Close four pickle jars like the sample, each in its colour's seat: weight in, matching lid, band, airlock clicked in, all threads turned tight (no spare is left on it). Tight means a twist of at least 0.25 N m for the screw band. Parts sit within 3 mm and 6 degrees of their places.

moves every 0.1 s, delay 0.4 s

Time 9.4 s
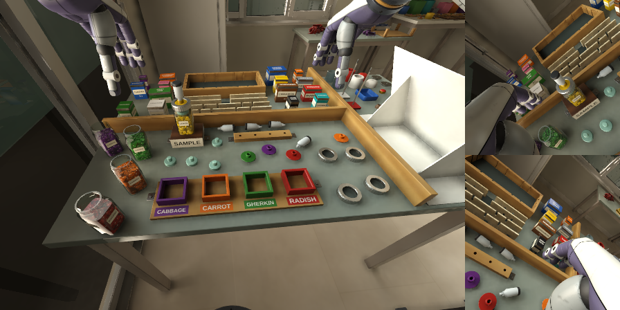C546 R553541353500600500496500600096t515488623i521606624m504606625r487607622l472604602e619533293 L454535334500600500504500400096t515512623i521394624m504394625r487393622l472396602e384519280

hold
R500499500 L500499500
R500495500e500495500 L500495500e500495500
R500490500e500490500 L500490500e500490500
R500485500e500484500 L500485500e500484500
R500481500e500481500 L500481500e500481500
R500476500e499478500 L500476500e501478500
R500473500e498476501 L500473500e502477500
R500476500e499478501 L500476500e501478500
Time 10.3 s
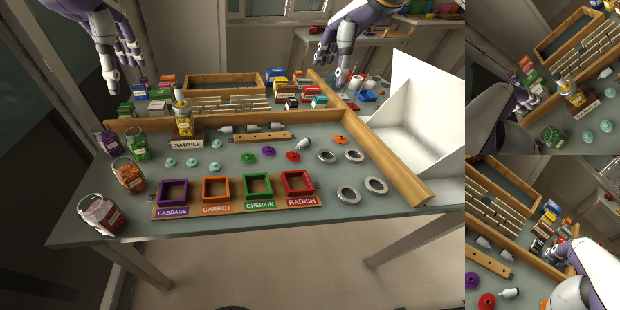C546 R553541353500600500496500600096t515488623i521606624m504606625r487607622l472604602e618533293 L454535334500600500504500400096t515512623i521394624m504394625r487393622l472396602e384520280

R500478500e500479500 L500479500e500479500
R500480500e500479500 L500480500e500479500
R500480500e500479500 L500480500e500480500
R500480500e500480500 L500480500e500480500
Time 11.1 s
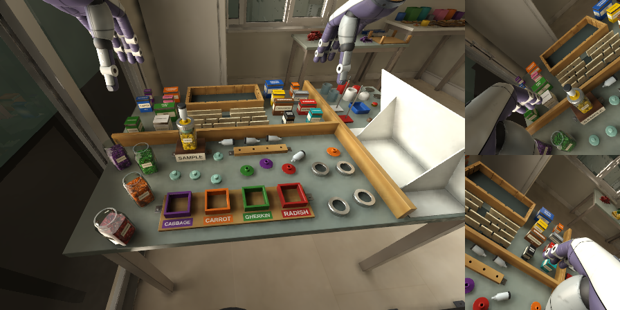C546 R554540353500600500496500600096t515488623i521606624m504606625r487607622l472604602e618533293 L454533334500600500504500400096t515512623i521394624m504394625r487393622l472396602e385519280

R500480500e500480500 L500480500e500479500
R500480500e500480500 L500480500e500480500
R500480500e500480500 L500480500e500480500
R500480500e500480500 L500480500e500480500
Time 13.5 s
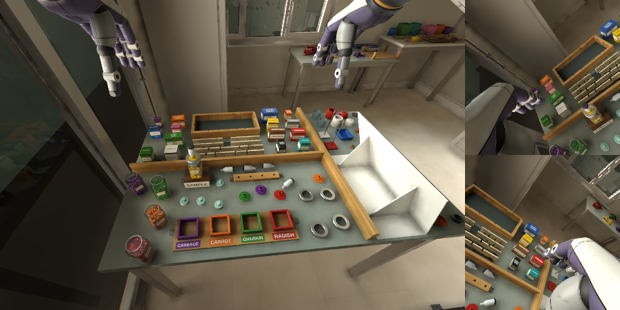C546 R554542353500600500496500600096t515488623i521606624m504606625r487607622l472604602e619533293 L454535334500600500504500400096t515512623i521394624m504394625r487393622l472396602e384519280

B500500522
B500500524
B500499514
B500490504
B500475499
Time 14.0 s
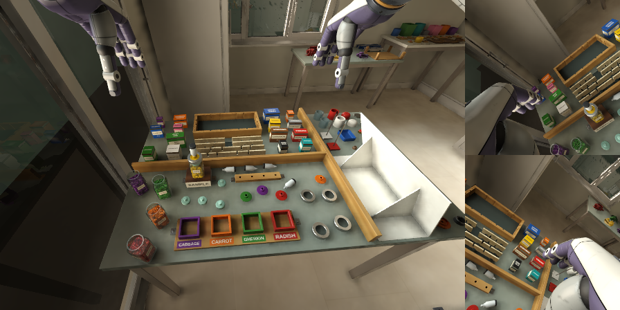C546 R553542353500600500496500600096t515488623i521606624m504606625r487607622l472604602e619533292 L454535334500600500504500400096t515512623i521394624m504394625r487393622l472396602e384519281

B500461499
B500456499
B500461500
B500474500
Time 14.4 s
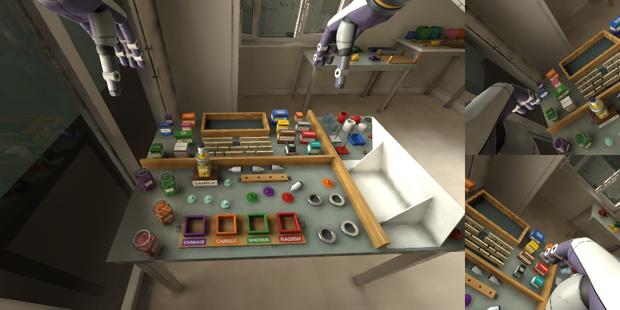C546 R554541353501600500496500600096t515488623i521606624m504606625r487607622l472604602e620533293 L454536334501600500504500400096t515512623i521394624m504394625r487393622l472396602e385519280

hold
hold
hold
L496500500
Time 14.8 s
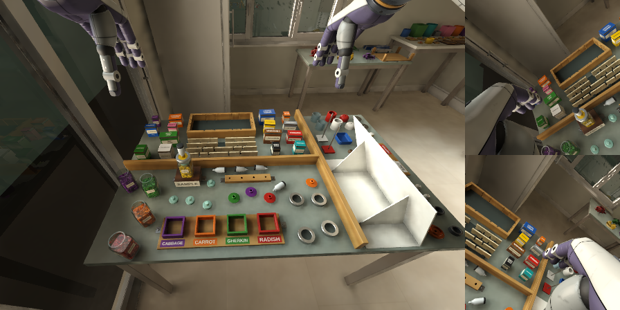C546 R553542353499600500496500600096t515488623i521606624m504606625r487607622l472604602e614533292 L454535334499600500504500400096t515512623i521394624m504394625r487393622l472396602e379519280

hold
hold
hold
hold
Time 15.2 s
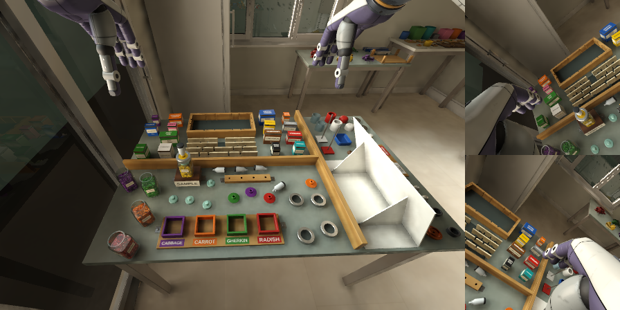C546 R554541353501600500496500600096t515488623i521606624m504606625r487607622l472604602e621533293 L454536334501600500504500400096t515512623i521394624m504394625r487393622l472396602e386519280

hold
hold
hold
R503501500500500501500
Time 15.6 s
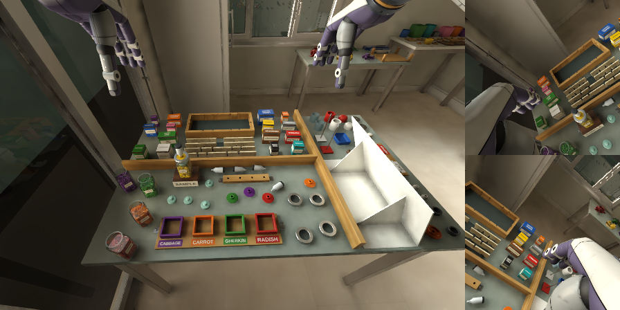C546 R553542353500600500496500600096t515488623i521606624m504606625r487607622l472604602e617533293 L454535334500600500504500400096t515512623i521394624m504394625r487393622l472396602e383519280

R500502499499500503500
R494503498498500505500
R487504496497499508500
R483506494496499511500
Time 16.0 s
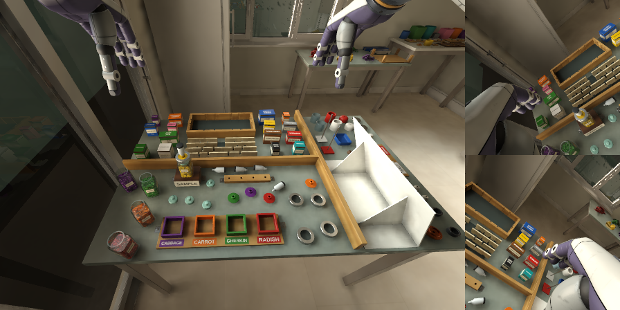C546 R554541353500600500496500600096t515488623i521606624m504606625r487607622l472604602e619533293 L454535334500600500504500400096t515512623i521394624m504394625r487393622l472396602e384519280

R481507492494500515500e504505497
R479507490492500519500e505506496
R476505488490500522500e506508496
R472503485488501524500e505511498
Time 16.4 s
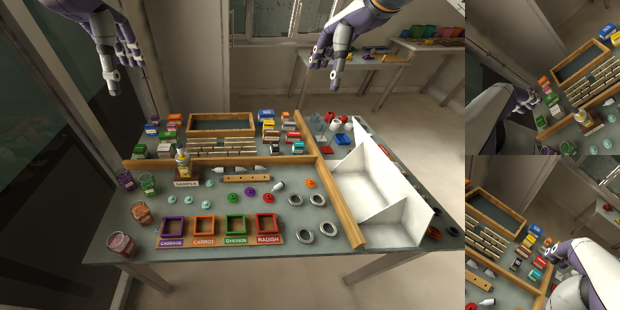C546 R550543352492600497495503600096t515488623i521606624m504606625r487607622l472604602e619534293 L454535334500600500504500400096t515512623i521394624m504394625r487393622l472396602e384519280

R471500483485503527500e506510496
R469496480482504530500
R469490479479504532500
R471484478475505534500e508516494
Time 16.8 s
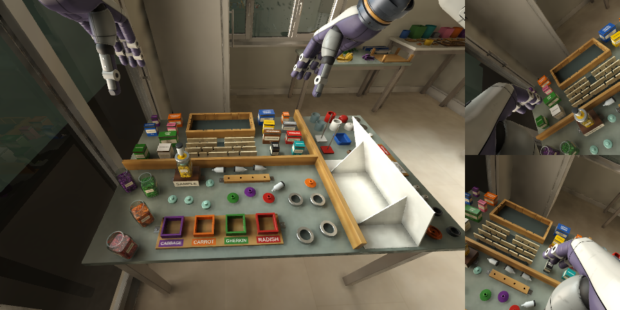C546 R540545347466593485493513599096t515488623i521606624m504606625r487607622l472604602e620537292 L454535334500600500504500400096t515512623i521394624m504394625r487393622l472396602e384519280

R476478480472507535500e508512492
R480472481468508536500e510515490
R485466485464509537500e509515490
R492461491459509538500e509517490
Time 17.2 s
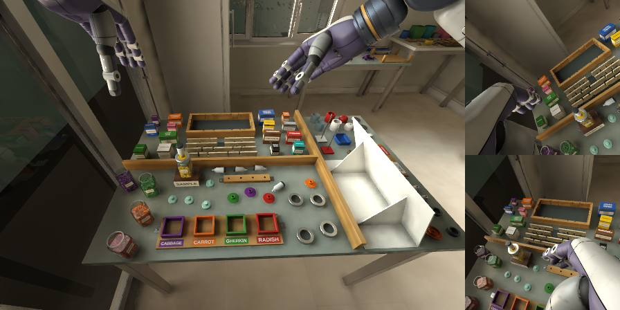C546 R526542338431564467488535593096t515488623i521606624m504606625r487607622l472604602e623542290 L454535334500600500504500400096t515512623i521394624m504394625r487393622l472396602e384519280

R500459499455509538500e509517489
R508459506451509539500e509516487
R517463515447509539500e510515485
R525469523445508538500e509513485
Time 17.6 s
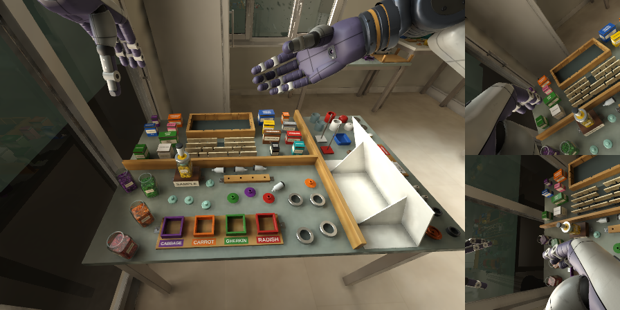C546 R517527331408505461473564572096t515488623i521606624m504606625r487607622l472604602e626548287 L454535334500600500504500400096t515512623i521394624m504394625r487393622l472396602e384519280

R531477531443507538500
R536488537441506538500
R539502540440504538500
R541516542438504538500
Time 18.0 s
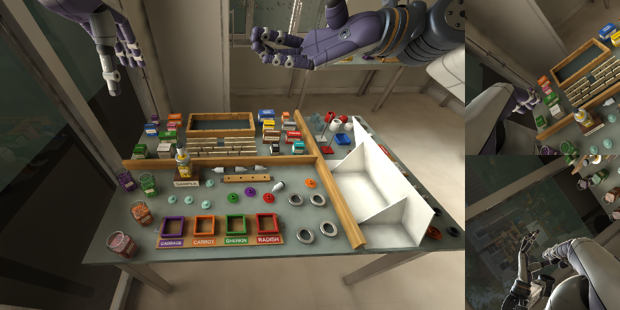C546 R522509336421439494440576525096t515488623i521606624m504606625r487607622l472604602e630554282 L454535334500600500504500400096t515512623i521394624m504394625r487393622l472396602e384519280

R541529541437504538500
R539541535438504538500
R536553528438505538500
R530563519439506537500
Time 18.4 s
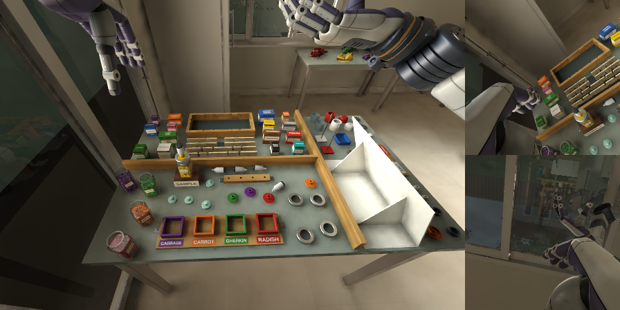C546 R538505353461429558408535481096t515488623i521606624m504606625r487607622l472604602e633559276 L454535334500600500504500400096t515512623i521394624m504394625r487393622l472396602e384519280

R525567509441507535500e506504483
R524569500444509532500e506502482
R528564493452511522500e507497479
R535557487460512511500e507491477
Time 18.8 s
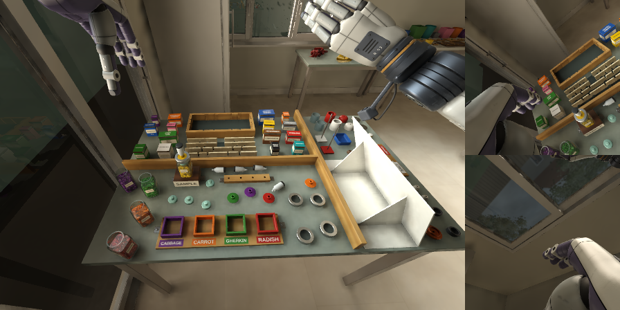C546 R554525368489489599407467486096t515488623i521606624m504606625r487607622l472604602e636561269 L454535334500600500504500400096t515512623i521394624m504394625r487393622l472396602e384519280

R541550482466511502500
R543544476470510497500
R540537472473507496500
R536532468475504496500
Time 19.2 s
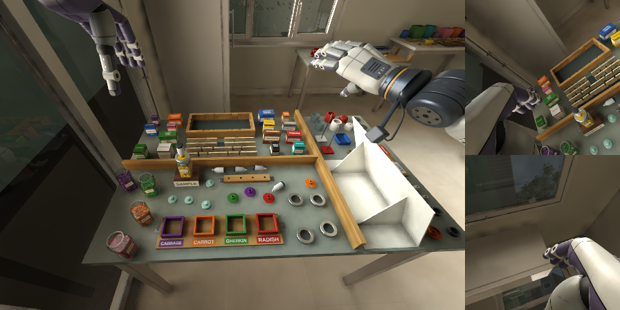C546 R565555367493556582427441534096t515488623i521606624m504606625r487607622l472604602e639562261 L454535334500600500504500400096t515512623i521394624m504394625r487393622l472396602e384519280

R532527465476502497500
R527523464478500498500
R522517464480499499500
R518513465482498500500
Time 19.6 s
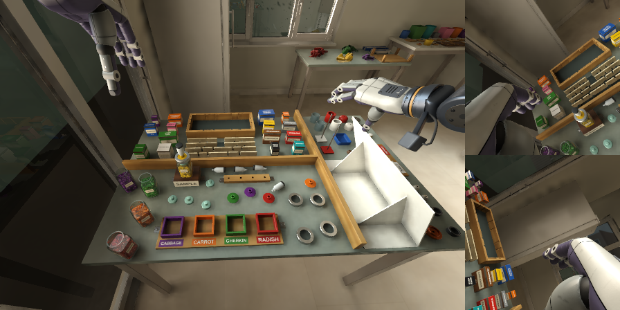C546 R582573356504585553432463563096t515488623i521606624m504606625r487607622l472604602e642556250 L454535334500600500504500400096t515512623i521394624m504394625r487393622l472396602e384519280

R514509467484497501500
R510506469486497502500
R508503472488497502500
R506502476490497502500
